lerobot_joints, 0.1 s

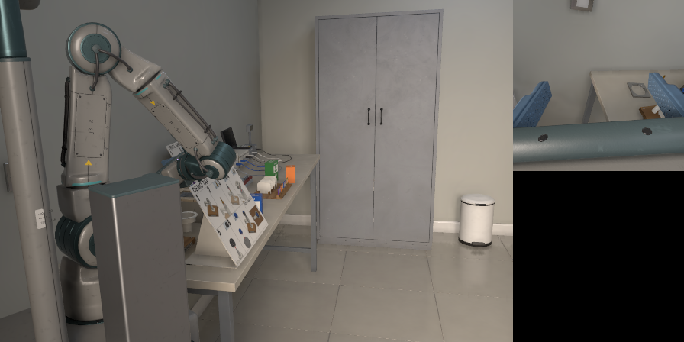R joints 88 1 -21 141 56 97 14, 175 -229 376, 95 20 -25, 27 -92 29, 110. Torso joints 605. Base. Camera -894 413 654, 71 -67 -22, -69 -72 -4
{"j1.pos": 88.4, "j2.pos": 1.2, "j3.pos": -21.2, "j4.pos": 140.8, "j5.pos": 56.4, "j6.pos": 97.1, "j7.pos": 14.1, "grip.pos": 100, "t1.pos": 604.8, "forward.pos": 0.0, "left.pos": 0.0, "turn_left.pos": 0.0}

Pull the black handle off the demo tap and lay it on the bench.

{"j1.pos": 88.5, "j2.pos": 1.3, "j3.pos": -21.2, "j4.pos": 140.7, "j5.pos": 56.4, "j6.pos": 97.1, "j7.pos": 14.1, "grip.pos": 100, "t1.pos": 604.8, "forward.pos": 18.5, "left.pos": -1.1, "turn_left.pos": -7.1}
